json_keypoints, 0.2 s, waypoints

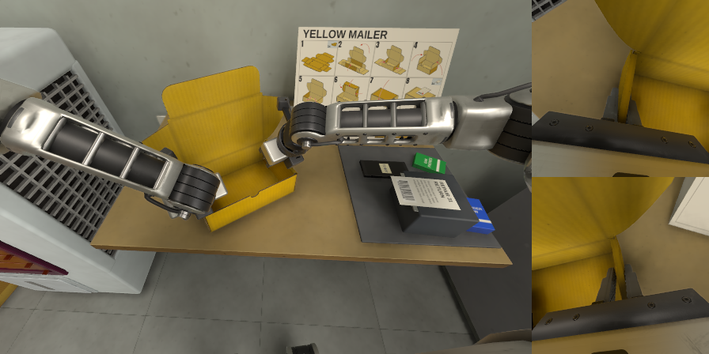R 511 -74 44, 48 19 -86, 40 -92 2, 17. L 422 123 22, 52 23 -82, 41 -91 0, 9. Base. Head -6 50. Camera 113 -9 449, 64 -7 -76, -11 -99 0
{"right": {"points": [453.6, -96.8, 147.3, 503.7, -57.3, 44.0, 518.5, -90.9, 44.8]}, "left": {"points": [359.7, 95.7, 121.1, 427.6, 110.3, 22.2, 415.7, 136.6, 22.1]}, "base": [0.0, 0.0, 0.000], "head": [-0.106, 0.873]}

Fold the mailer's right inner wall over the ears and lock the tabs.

{"right": {"points": [456.3, -103.5, 130.0, 512.6, -63.3, 30.9, 524.4, -89.5, 31.1]}, "left": {"points": [357.5, 95.6, 107.0, 426.2, 116.2, 10.3, 417.9, 134.5, 10.4]}, "base": [0.1, 0.0, 0.000], "head": [-0.107, 0.872]}
